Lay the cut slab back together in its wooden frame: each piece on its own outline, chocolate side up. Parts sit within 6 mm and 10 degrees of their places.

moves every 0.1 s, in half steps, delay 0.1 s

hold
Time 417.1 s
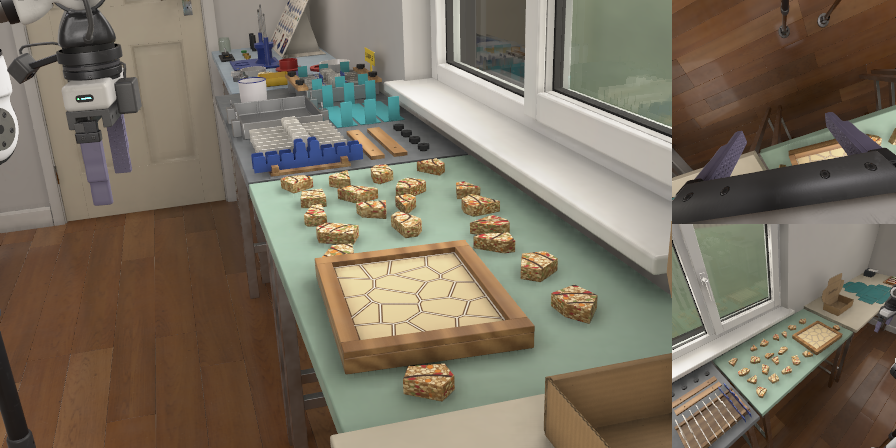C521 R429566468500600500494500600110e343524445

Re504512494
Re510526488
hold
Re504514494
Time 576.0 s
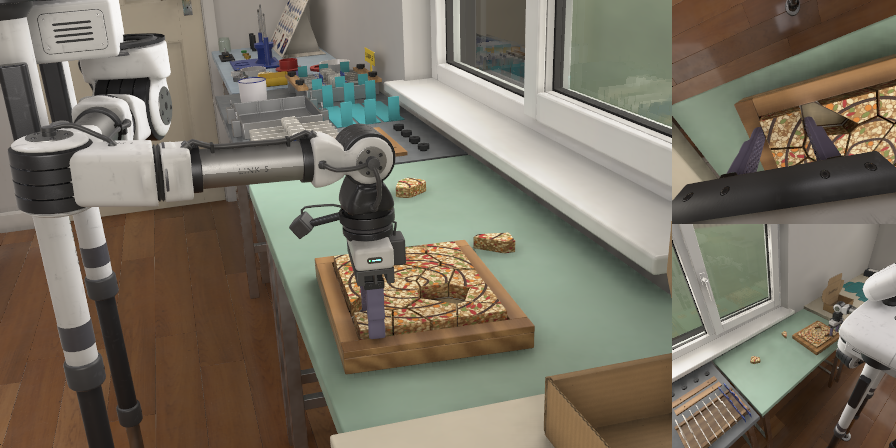C521 R503622477500600500491500600056e414557463

R509474550500494500504
R513484578500492500500
R518492602500488500500e548490503
R522498616500486500500e560488505
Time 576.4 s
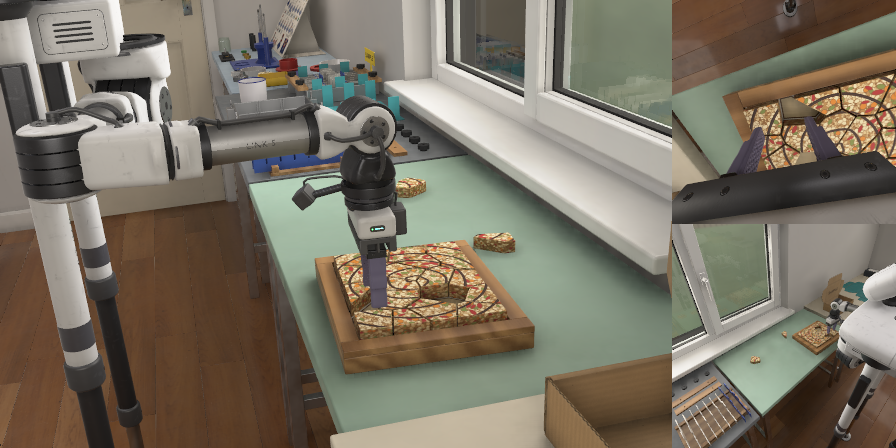C521 R505615487500600499487501599060e417555463

R522500620500486500500
R520500622500486500500
R520500624500486500500
R522500624502486500500e593494526
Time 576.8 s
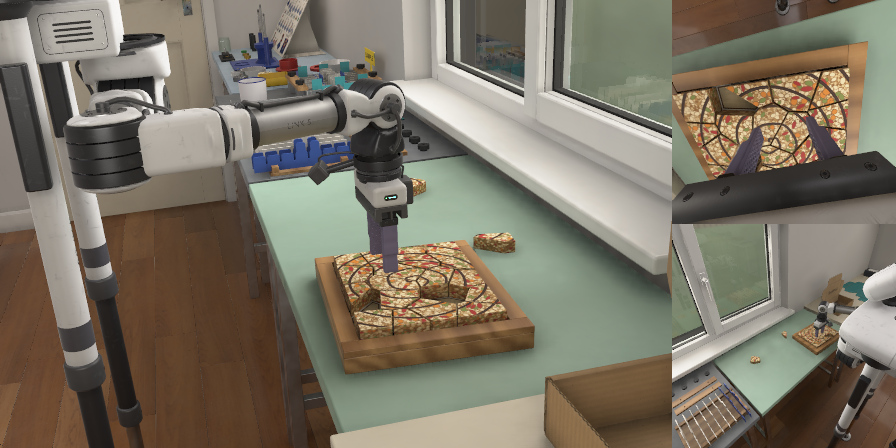C521 R509615513500600499477501597060e432553465

R522500624502486500500
R522500624500486500500
R522500624500486500500
R522500622502486500500e599496560
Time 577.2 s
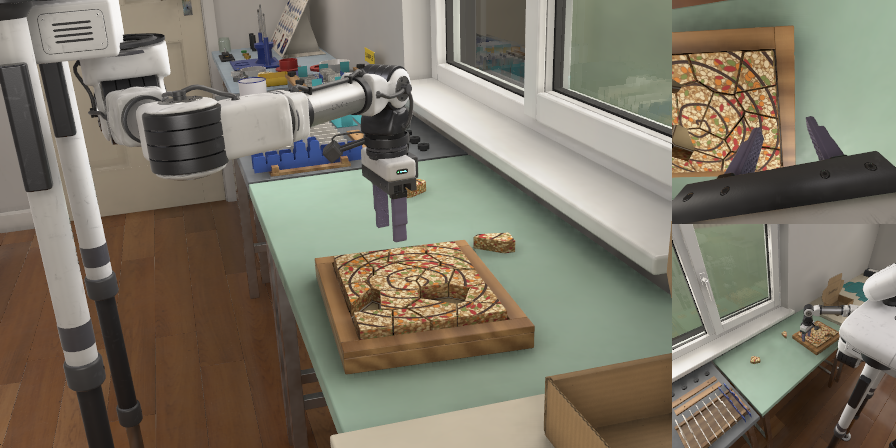C521 R514615544500600499465501594060e460553476

R520498622502486500500
R520498624502486500500
R520500624502486500500
R520500624500486498500e582502588
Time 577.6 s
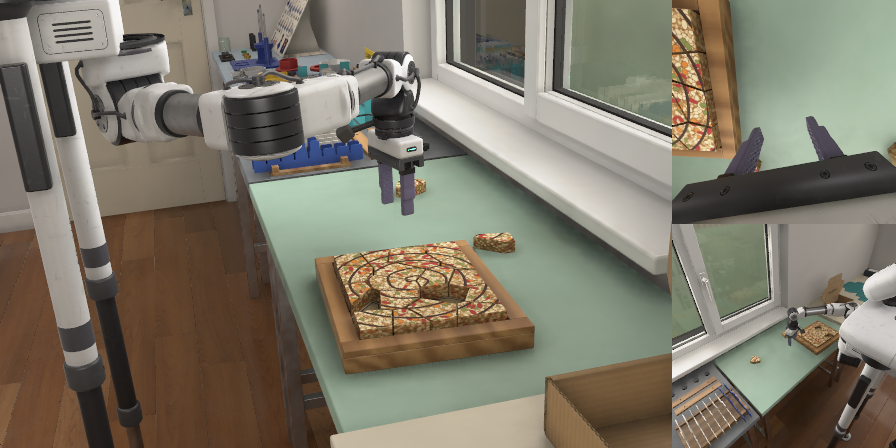C521 R518615567500600499457501590060e476553488

R520500624500486498500e576496599
R522500622500486500500e568500603
R522500622502486500500e558504603
R520500622502486500500e550502609
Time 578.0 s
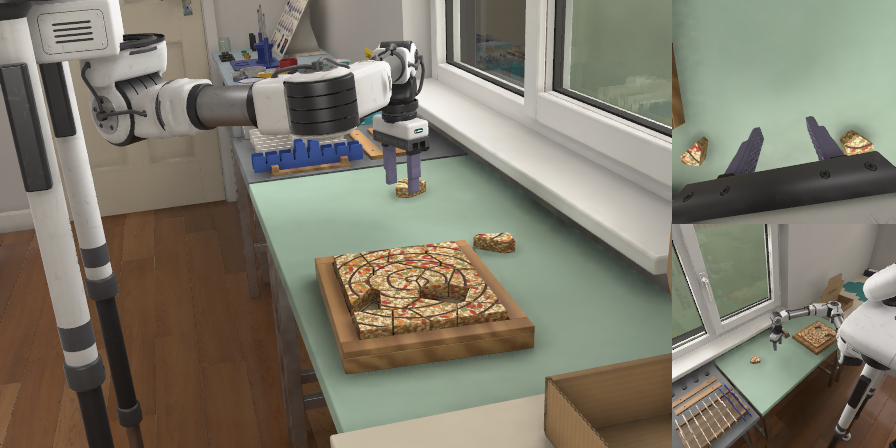C521 R524615597500600499446501584060e496553515

R518502622500486500500e542502613
R518508612500488500500e532510605
R518516600502490498500e522514592
R515528576502492498500e513516572
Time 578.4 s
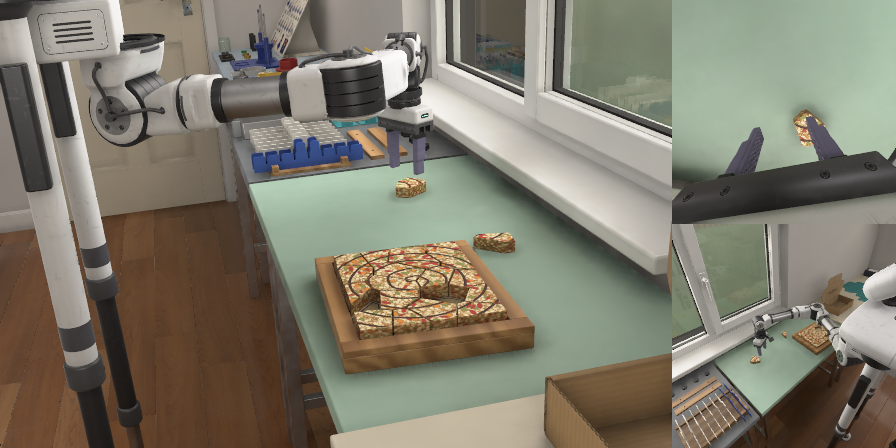C521 R527616620500600499439501579060e502554534

R511532554502494500500e507516550
R507522528500496500500e502510526
Re500506506
hold
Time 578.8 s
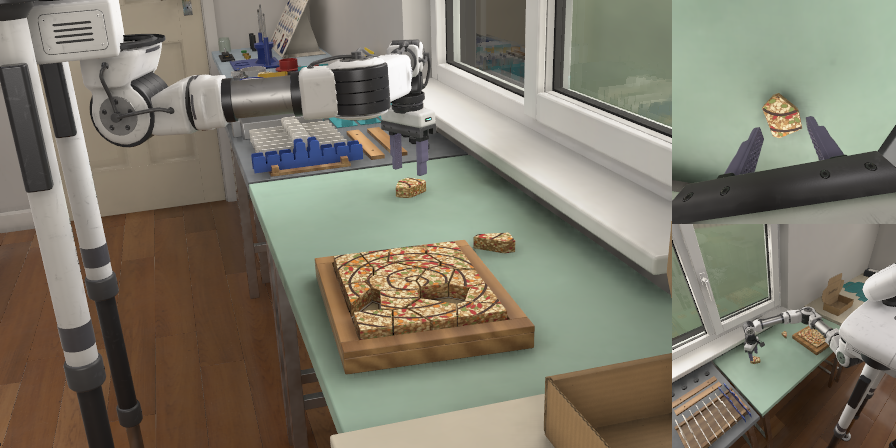C521 R529621633500600499435501576060e504557546

hold
R500510498
R500520498
R500528500502500500500
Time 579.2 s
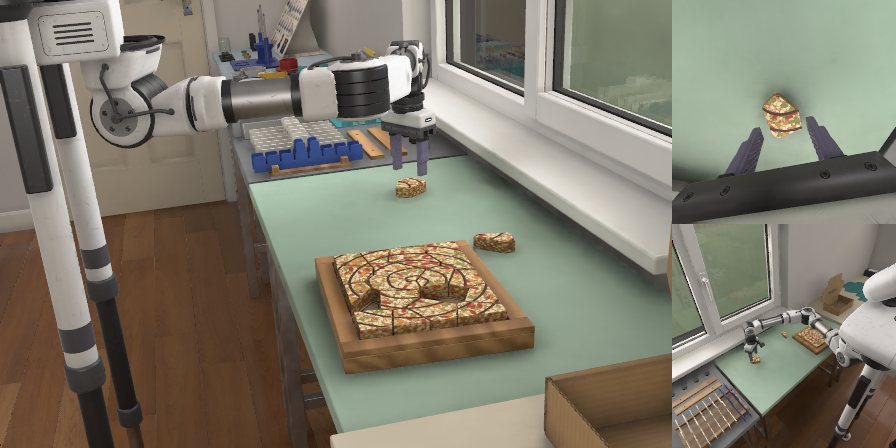C521 R529622633500600499435501576060e504558546

R502528500
R502520500
R500512500500500500497
hold
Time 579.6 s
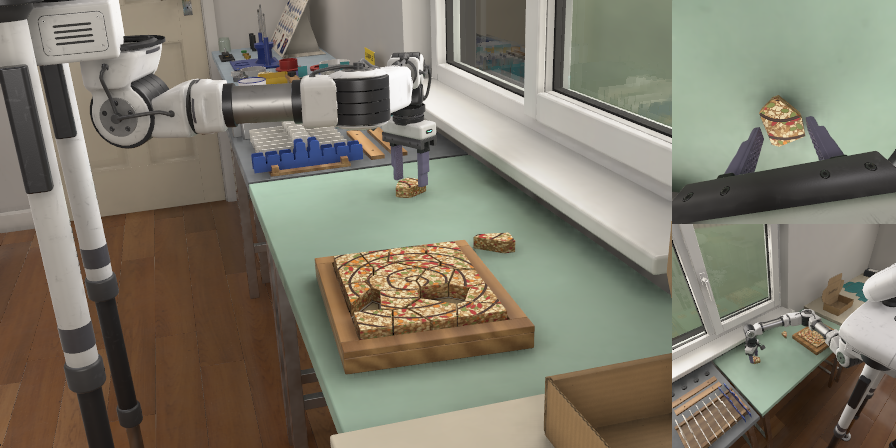C521 R530627633500600500435500576060e504561546

hold
hold
R500500500500500500497
hold
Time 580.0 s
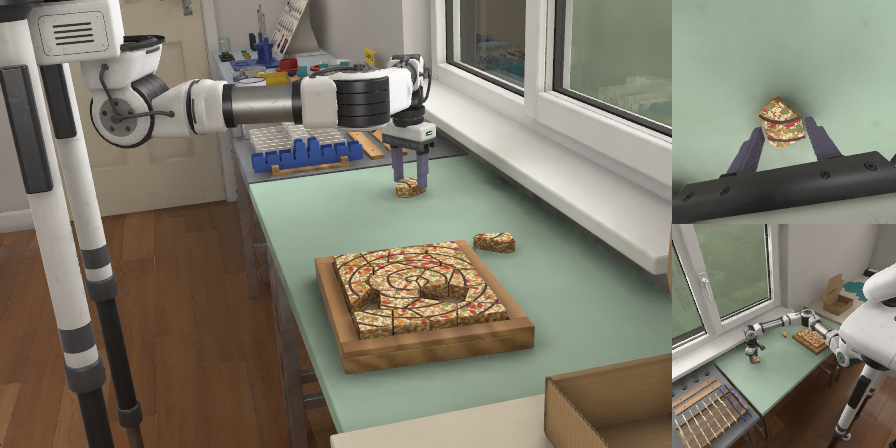C521 R529628633500600500435500576057e504562546

R500500500500500500497
hold
R500500500500500500497
hold
hold
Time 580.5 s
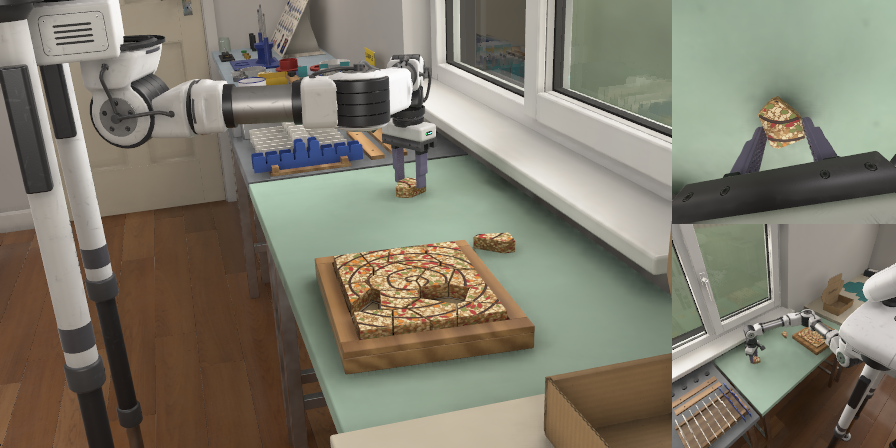C521 R529628633500600500435500576050e504562546

hold
R500474500e500482498
R500446496500502500497
R500434478500506500500
R499440456500510500500e493464458
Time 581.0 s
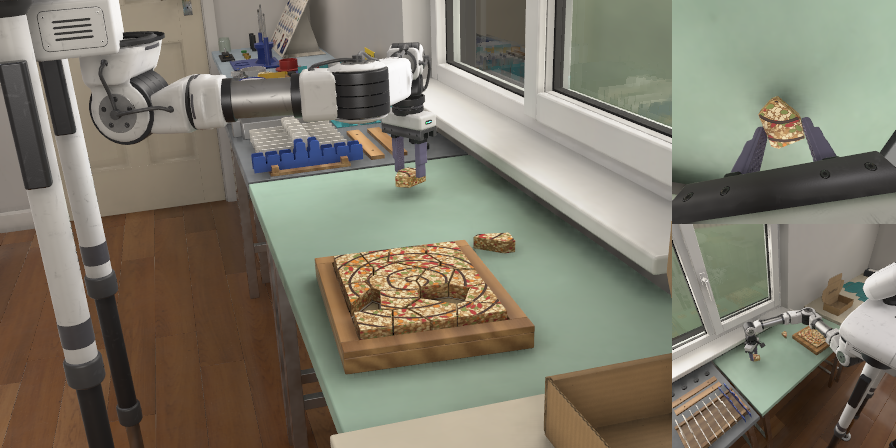C521 R529619631500600500437500577050e504557544

R501456428500518500500
R500474408500524500500
R500488396500526500500e474492404
R502498392498526500500e468494405
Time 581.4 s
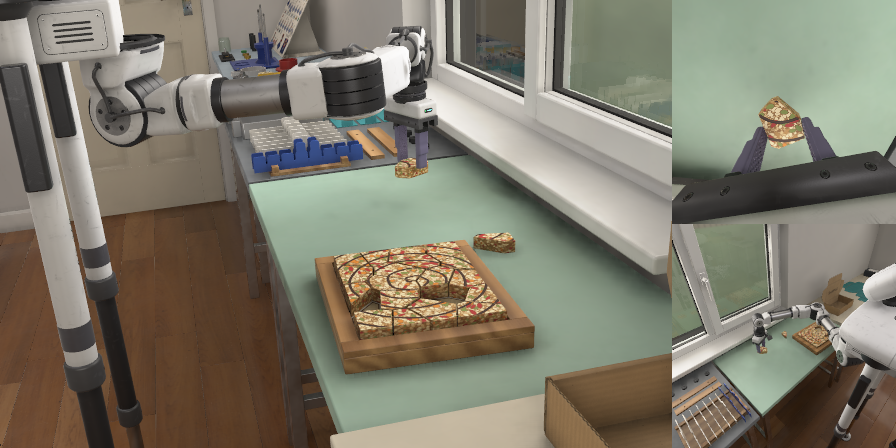C521 R529612612501600500450500587049e500553526

R502500390498528500500e462494407
R500500390500528502500e456496409
R500500388500528502500e450496411
R500500388500528500500e446496417
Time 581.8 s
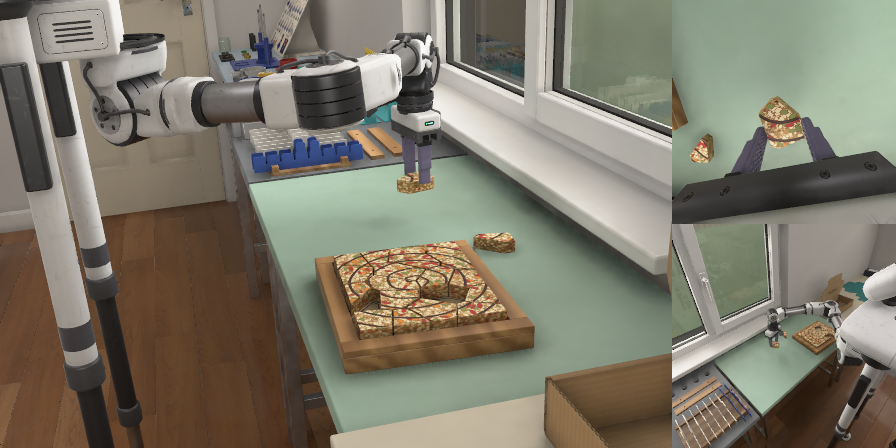C521 R530612591500600500467500594049e493552511

R500500390498528500500
R500500390498528500500
R500500390500528500500e437500431
R502500390500528500500e435494437
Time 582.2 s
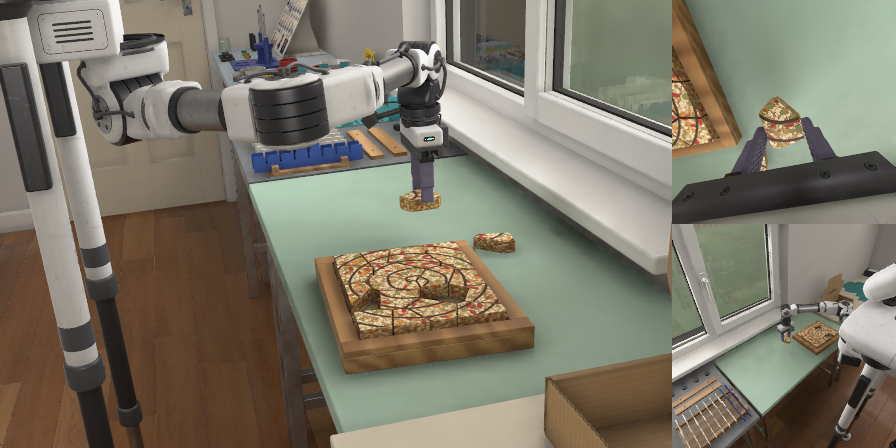C521 R529612567501600500488500599049e481552493

R502500390500528502500e437498445
R500500390500528502500e435500449
R500500388500528500500e435498455
R500498388498528500500
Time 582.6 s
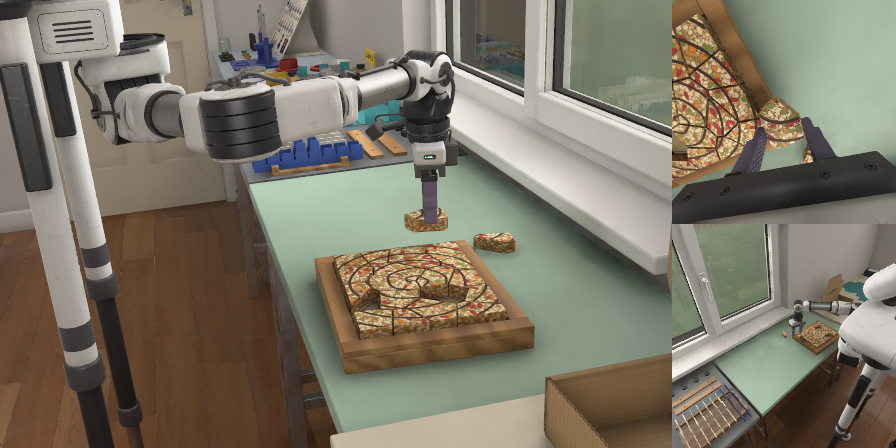C521 R530612539500600500512500599049e463551478

R500498390498528500500
R500500392500528500500e445500471
R500500390500528500500e448496475
R500500390500526500500e452498479
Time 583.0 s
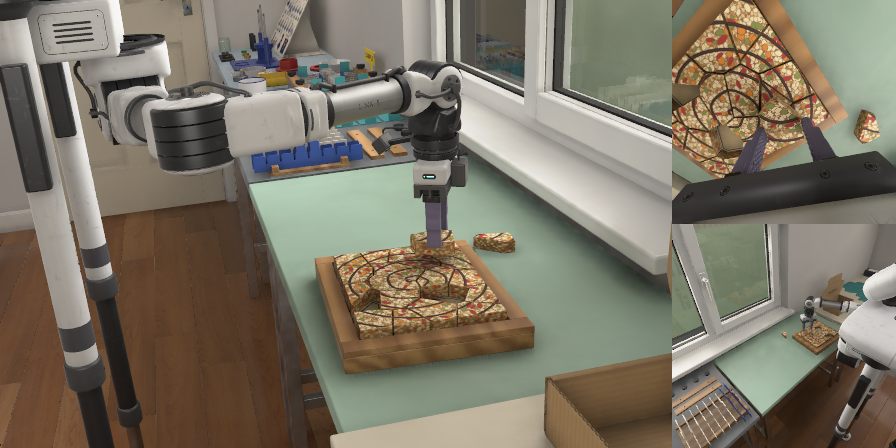C521 R530612518500600500530500595049e453552473

R500500398500524500500
R500502412500522500500
R499506432498518500500
R499510450498514500500
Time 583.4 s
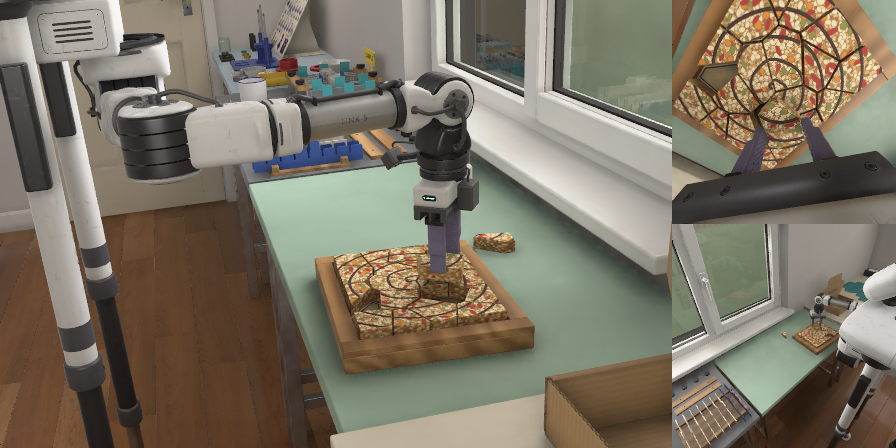C521 R530613496500600500548500588049e443553468

R500508474
R500504492
hold
hold
R500504500
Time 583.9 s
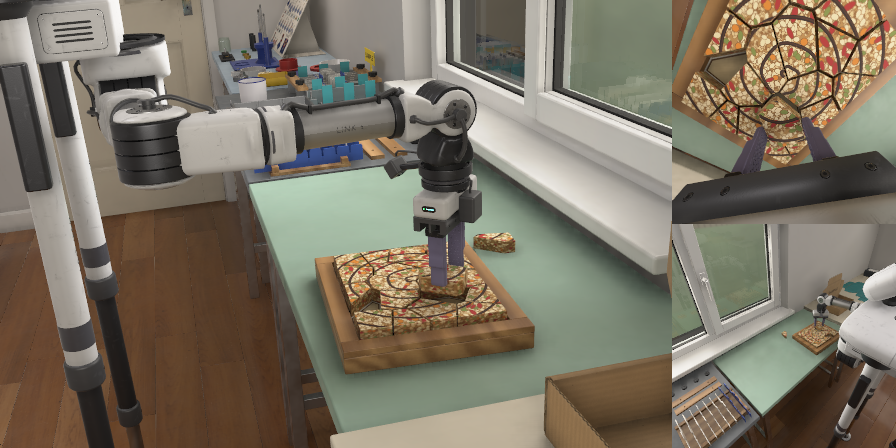C521 R530614492500600500551500586049e442554468

R500510500e500500500
R500516502e500500500
R500520502
R500522500
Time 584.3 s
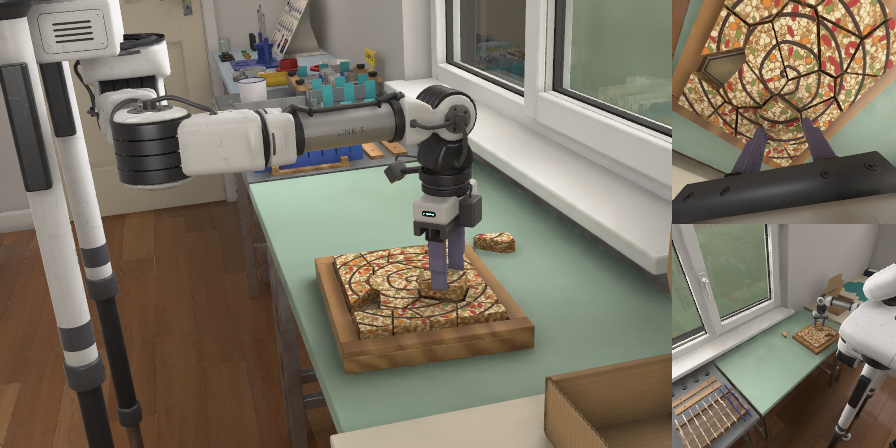C521 R530616492500600500551500586049e442554468

R500520500
R500512500
R502506500500500500506
hold
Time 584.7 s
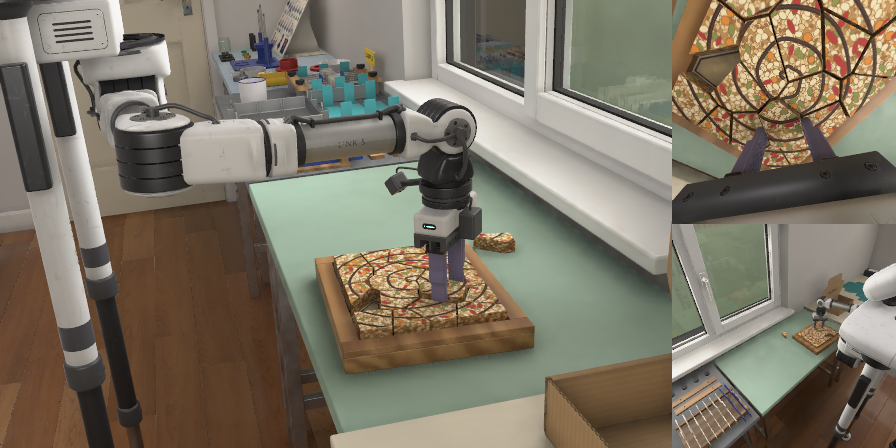C521 R530620492500600500550500586049e443556468

R500500500
hold
hold
hold
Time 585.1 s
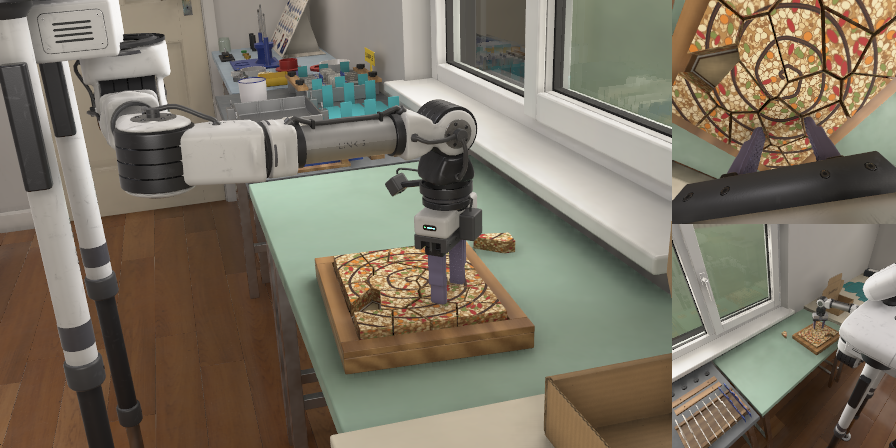C521 R530620492500600500550500586055e443556468

R500492500
R502484502
R508480518500496500500
R519480540500490500497
R531484563500484500500e548490519
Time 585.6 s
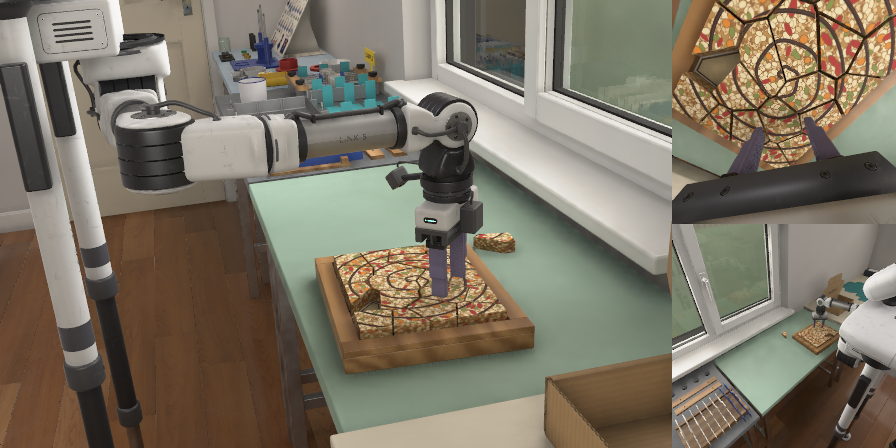C521 R531617495500600500549500587055e446555469

R540490581500480500500e563492527
R546496593500476500500e569496533
R548498597500474500497e573500539
R548500599500474500500e577500547
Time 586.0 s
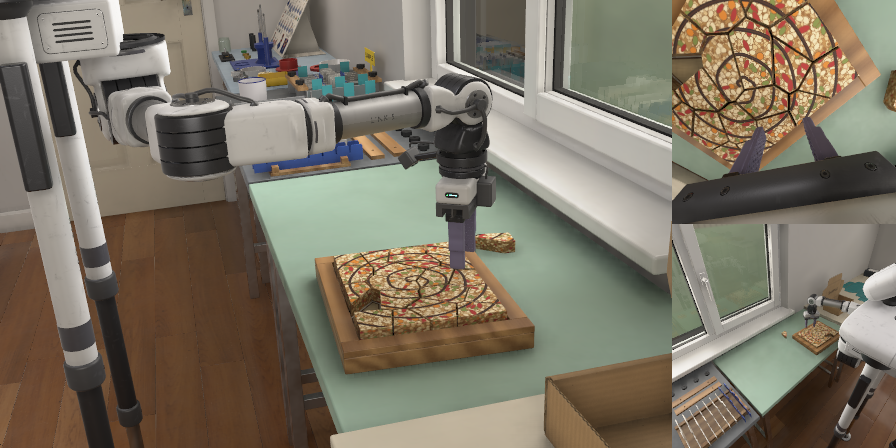C521 R540615513500600499534501594050e460554476

R548500599500476500500e575504551
R548500599500476500500e571500555
R548502597500476500500
R544508589500478500500
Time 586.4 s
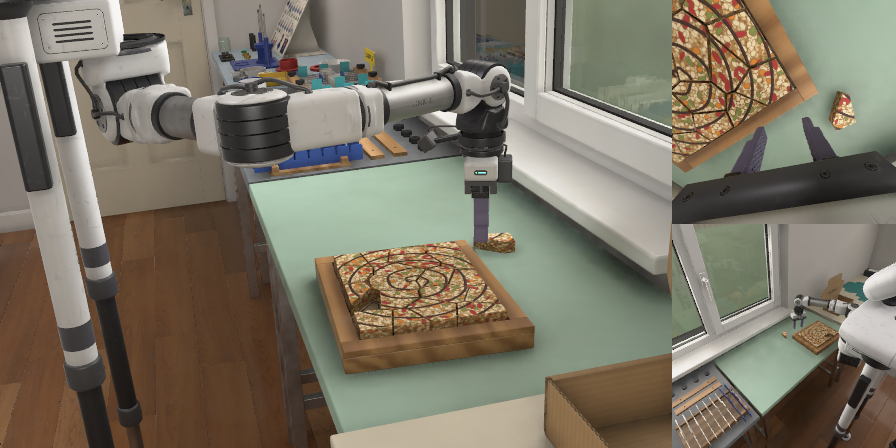C521 R551615535499600499516501599050e476554488

R540516579500480498497
R531526561500484498500
R523532544500488500500
R512522522
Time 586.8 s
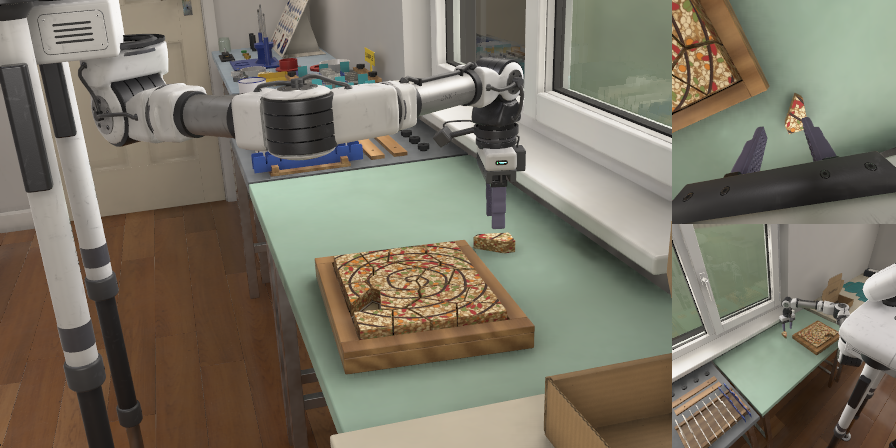C521 R558619549500600499503501600050e485557497

hold
hold
hold
hold
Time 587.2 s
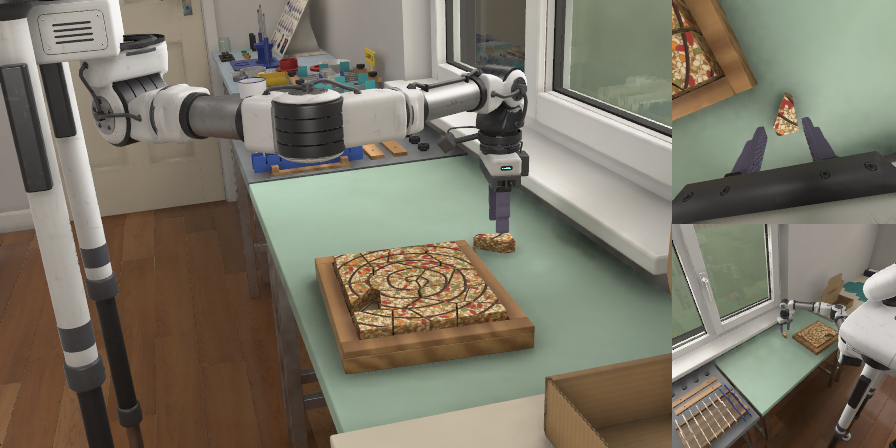C521 R559621552500600499500501600047e486558499

hold
R500508500e500498496
R500520500502500498500e500506498
R500526500e498512496
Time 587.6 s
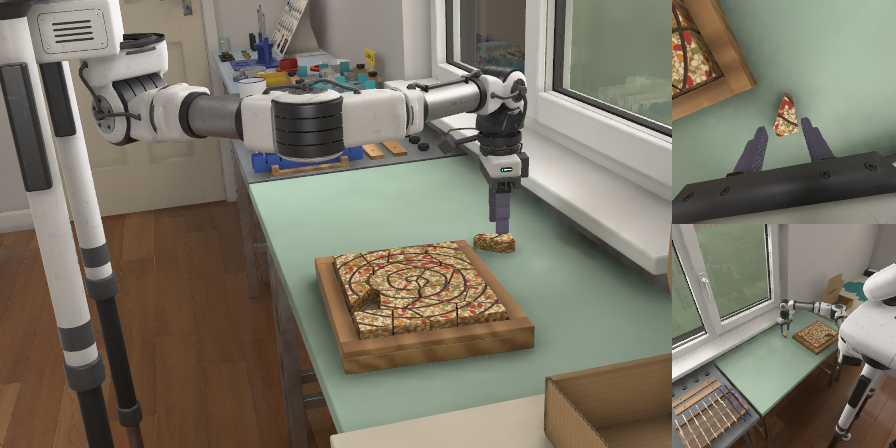C521 R559623552500600499500501600047e486559499

R500528500e502510500
R500520500e502508502
R500512500500500500497
hold
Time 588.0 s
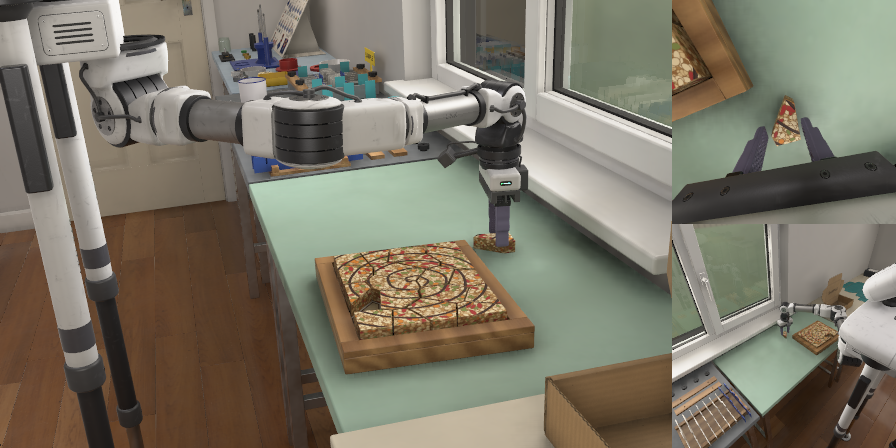C521 R559628552500600500500500600047e486560499

hold
hold
R500500500500500500497
hold
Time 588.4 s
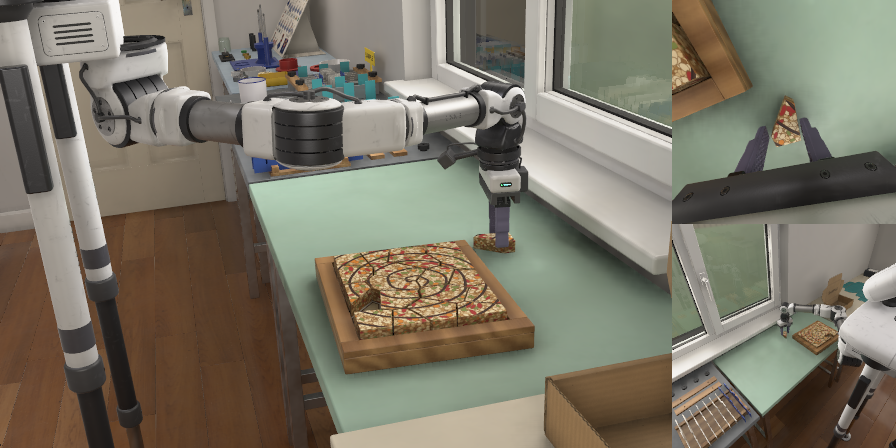C521 R559628552500600500500500600041e486561499

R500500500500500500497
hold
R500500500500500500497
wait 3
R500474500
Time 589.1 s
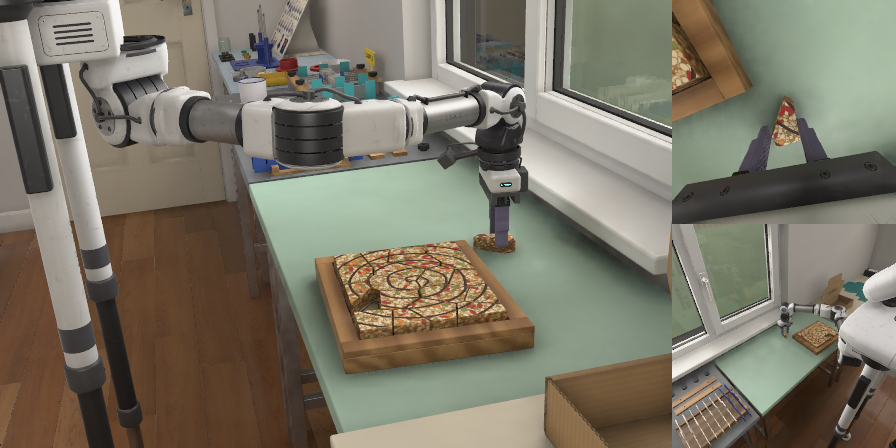C521 R559628552500600500500500600038e486561499

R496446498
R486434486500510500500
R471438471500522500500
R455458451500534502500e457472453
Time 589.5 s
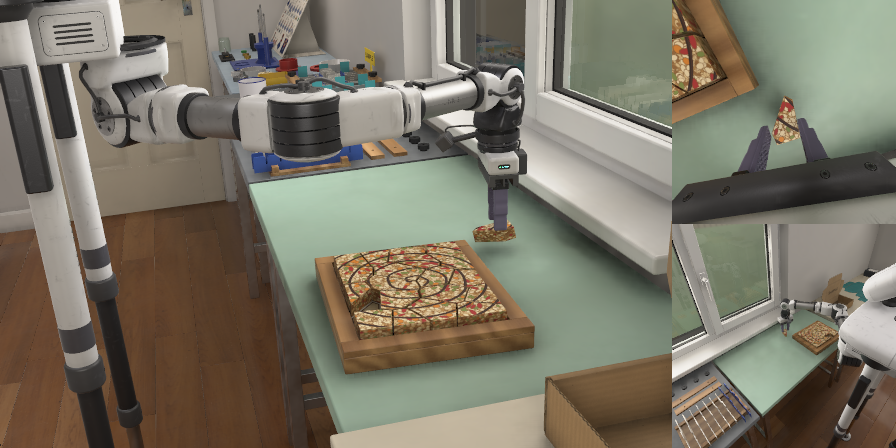C521 R558619551501600500503500600038e485557497

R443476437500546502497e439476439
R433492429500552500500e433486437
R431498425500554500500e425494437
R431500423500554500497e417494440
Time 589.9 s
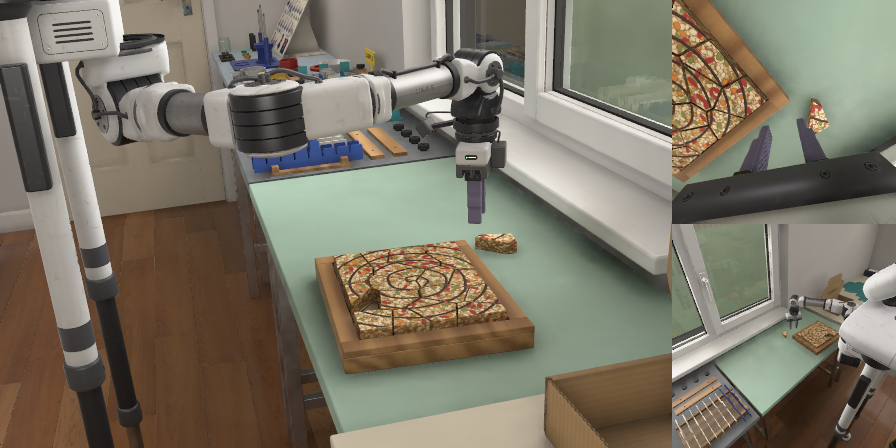C521 R544612536501600499539500592033e468552482

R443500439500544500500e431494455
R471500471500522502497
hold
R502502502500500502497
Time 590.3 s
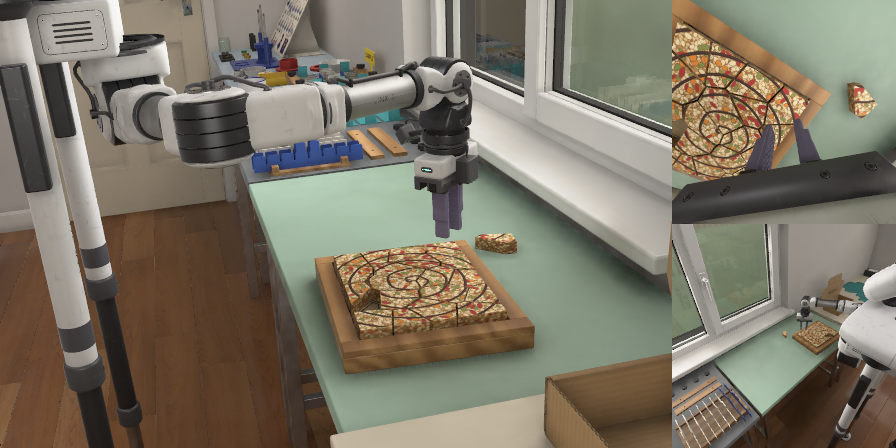C521 R535612526500600500561500579027e459551476

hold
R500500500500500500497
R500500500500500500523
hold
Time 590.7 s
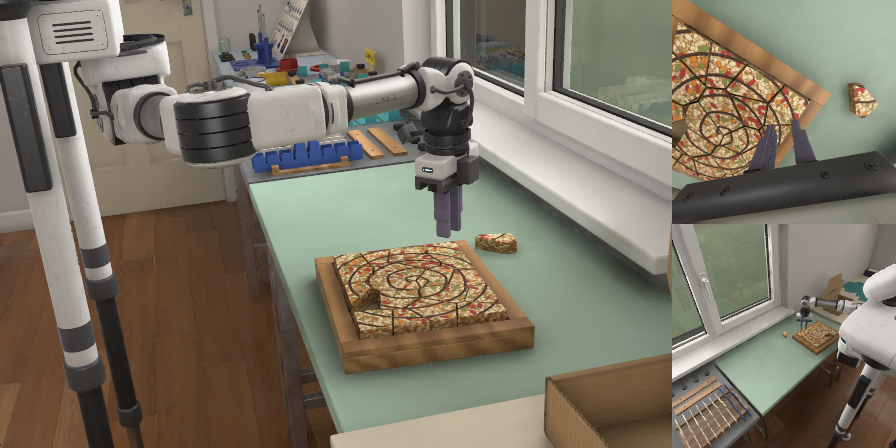C521 R535612526500600500561500579021e460551476

hold
hold
hold
hold
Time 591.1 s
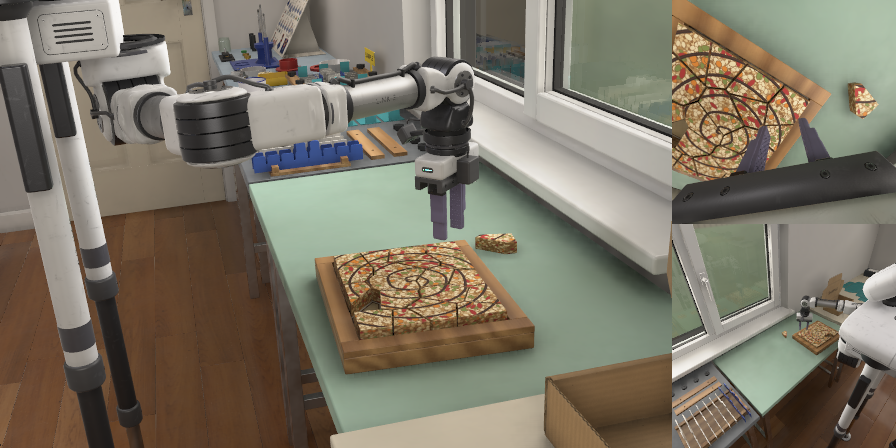C521 R535612526500600500561500579047e460551476

hold
hold
R516502518500488500500
R537504537500474500500
R559508559500460500500
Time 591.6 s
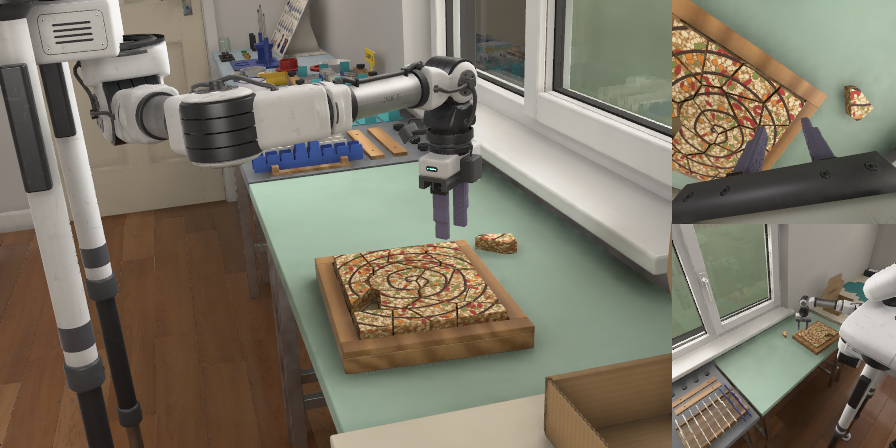C521 R539613530500600500554500584047e464552479

R571510573500450500500e577508559
R575514577500446500500e579506569
R571516571498448500500
R557518557498460498500
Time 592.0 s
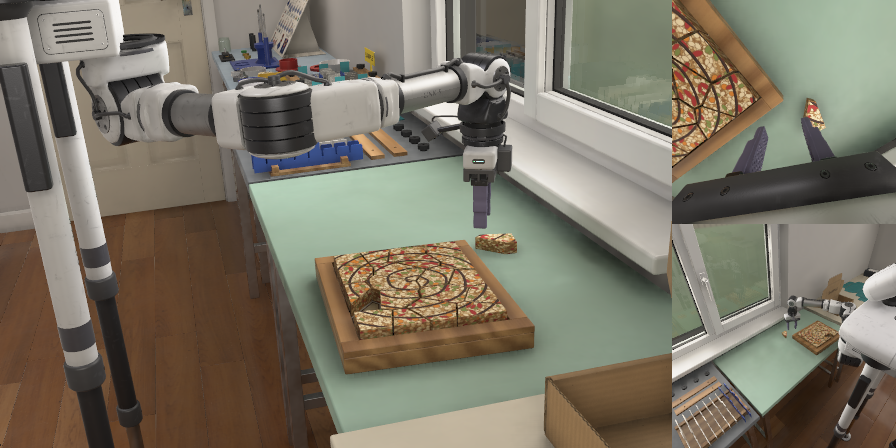C521 R552615544499600500523501597047e477553489

R539516541500472498500
R520508522500484500500
hold
R502500498500500498500
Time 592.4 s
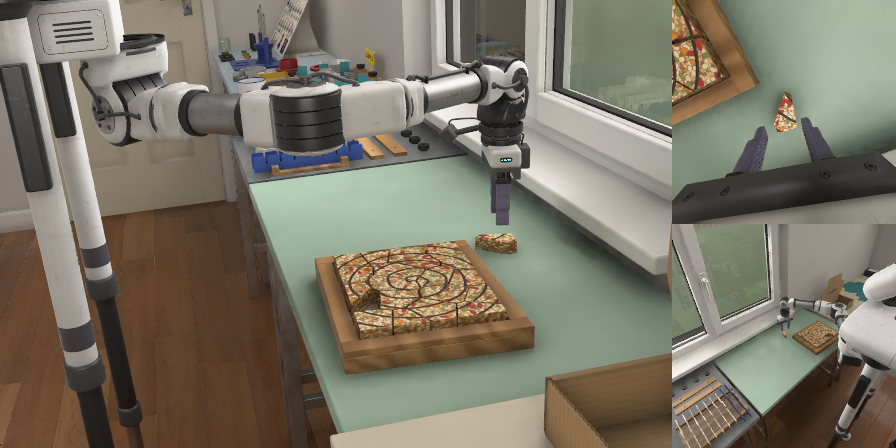C521 R560618552499600499504501600047e486556499

R500500498
R500502500
R500514500
R500530500502500500500
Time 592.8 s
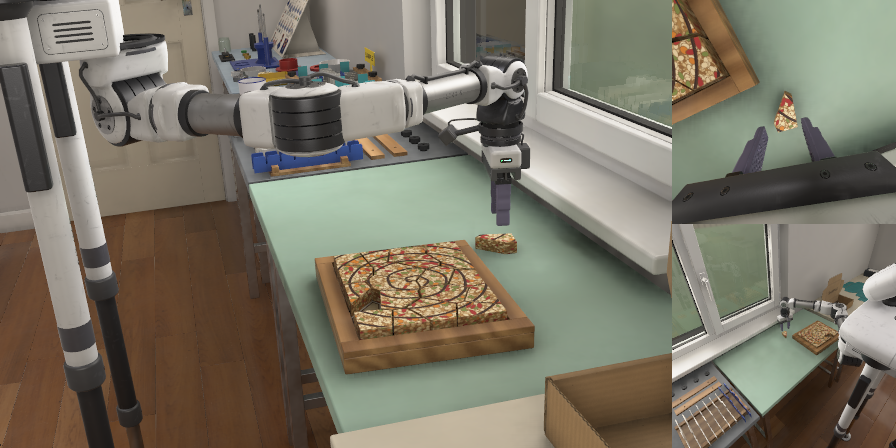C521 R560619551500600499504501600047e486557499

R500540500
R500542498e502516500
R500530498
R500518500500498500497
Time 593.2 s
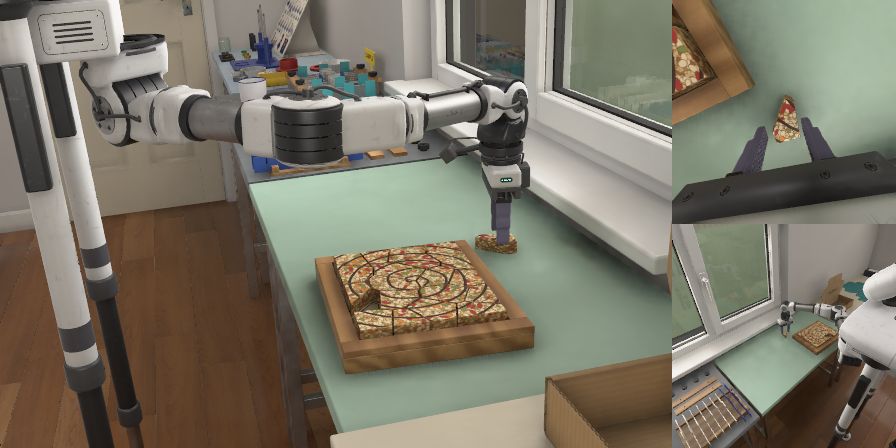C521 R560626551500600500504500600047e486560499

hold
hold
hold
R500500500500502500497
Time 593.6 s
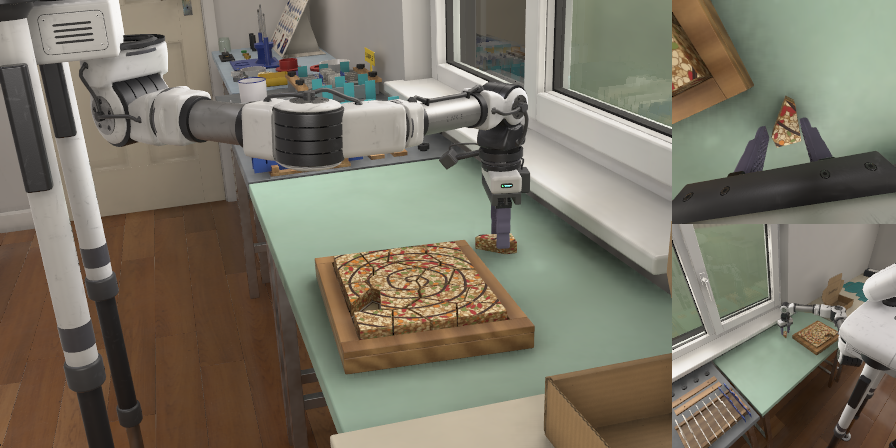C521 R560628551500600500503500600044e486561499

hold
R500500500500500500497
hold
R500500500500500500497
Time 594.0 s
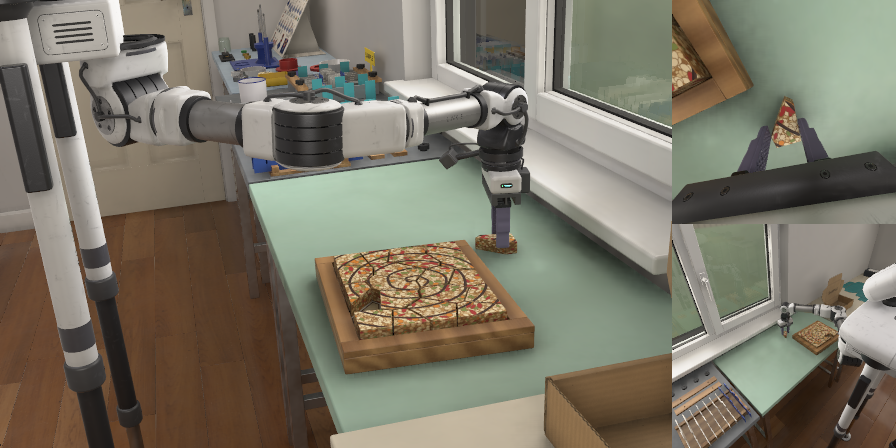C521 R560628551500600500504500600038e486561499

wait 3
R500472500
R498446498500500500497
R486434486500510500500e484462482
R471438471500522500500
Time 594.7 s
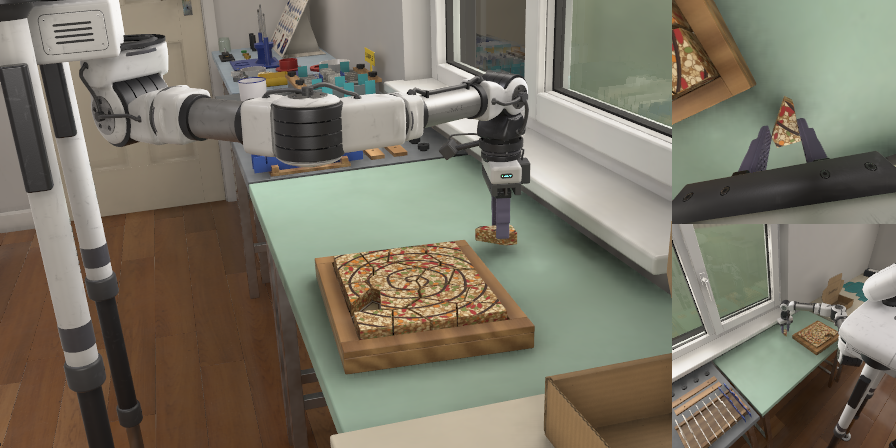C521 R560622551500600500504500600037e486559499

R453456451500534500500
R441476439500544500500
R435490429500550500500e433490437
R431498427500552500500e427488439
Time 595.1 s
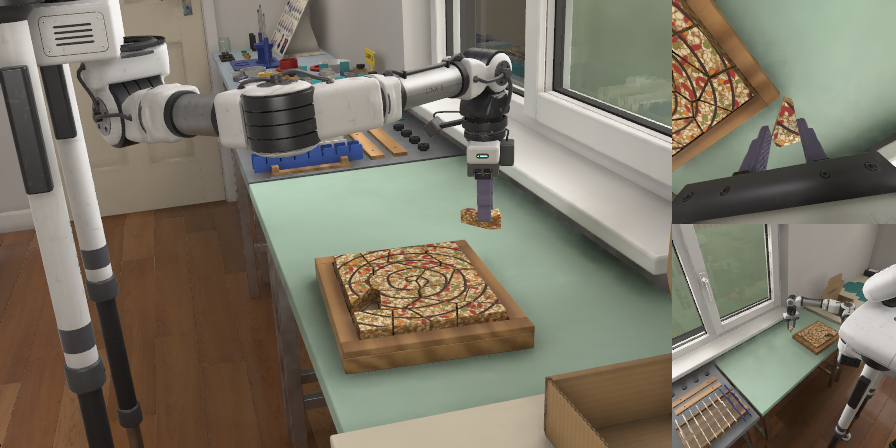C521 R550613541501600500528500596037e476553489

R429502425500554502500e419490442
R429502425500554502500e417494448
R429500425500554500500e413498452
R429498427500554500500e411494458
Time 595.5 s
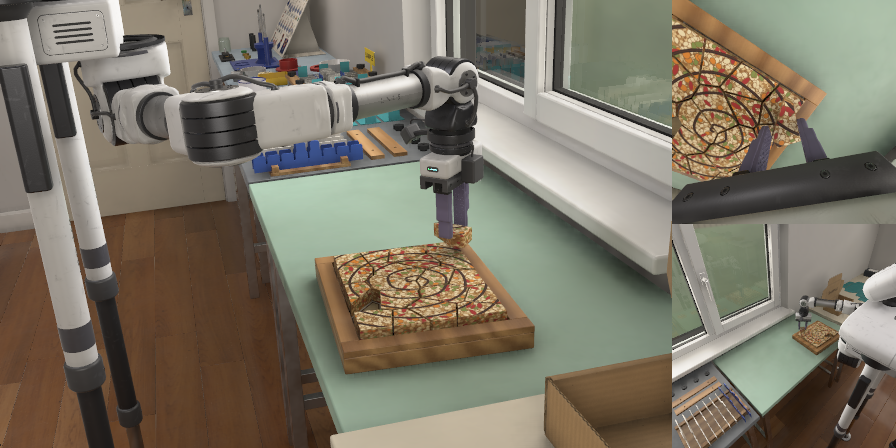C521 R535612525500600499564500577037e459551476

R429500427502554500500e407490464
R429502425502554502500
R429500425500554502500
R431500427500552500500
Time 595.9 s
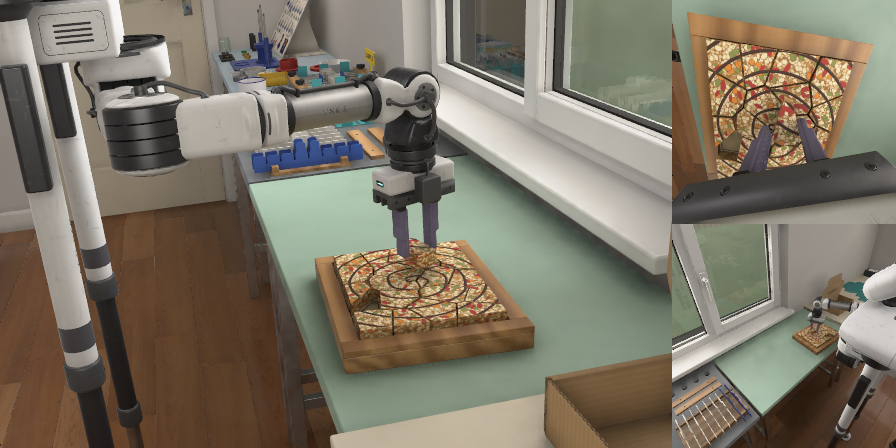C521 R519612509501600500589499545037e438550467

R435500431500548500500
R443502439500544502500e426492493
R455506453500534502500
R469512469500524500500
